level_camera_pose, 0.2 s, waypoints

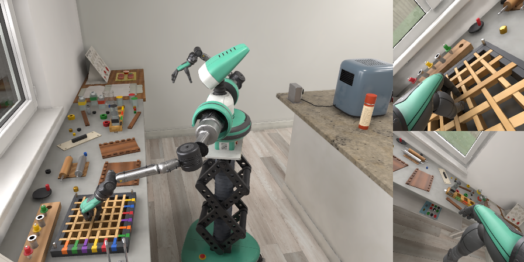R -99 631 2024, -1 100 0, -100 -1 2, 96, tips 15 -12 123, 21 106 124, 4 106 125, -13 107 122, -28 104 102. L -447 927 1029, 2 100 0, 100 -2 9, 1, tips 15 -35 124, 16 -56 125, 7 -45 63, -10 -42 56, -22 -42 51. Base. Camera 962, 0 44 90, 100 1 0
R475658756499600500400499502096t500500500i500500500m500500500r500500500l500500500 L388732507502600500600498509001t500500500i500500500m500500500r500500500l500500500 B500500500

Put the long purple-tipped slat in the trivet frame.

L388733507502600500600498509000t501491498i502509497l501501500
